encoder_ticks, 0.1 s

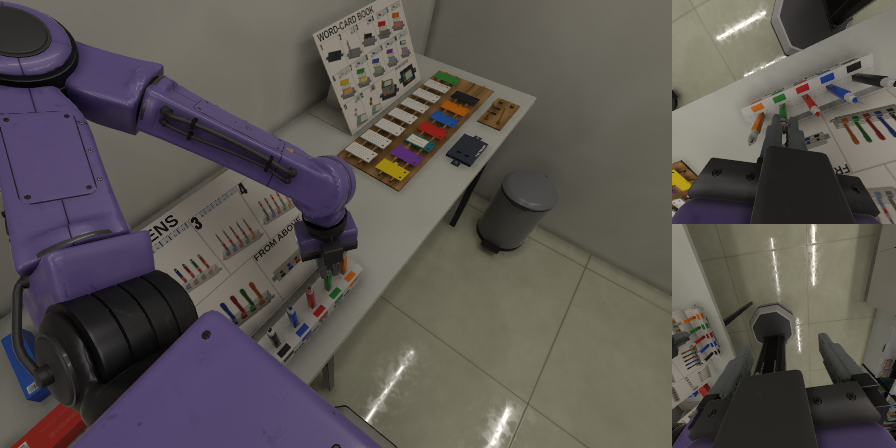R joints 170 39 42 112 -1 -108 80, 380 -187 416, 0 0 -100, 0 -100 0, 94. L joints 146 58 24 139 -58 -71 -47, 333 225 134, -5 -6 -100, -79 61 1, 11. Torso joints 764. Base. Head 36 54. Camera 109 43 670, 48 35 -81, 59 -81 0
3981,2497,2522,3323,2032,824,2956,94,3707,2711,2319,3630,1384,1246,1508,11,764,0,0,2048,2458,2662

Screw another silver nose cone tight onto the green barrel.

3980,2497,2522,3325,2030,826,2956,94,3648,2738,2378,3623,1383,1178,1158,0,765,0,0,2048,2456,2661
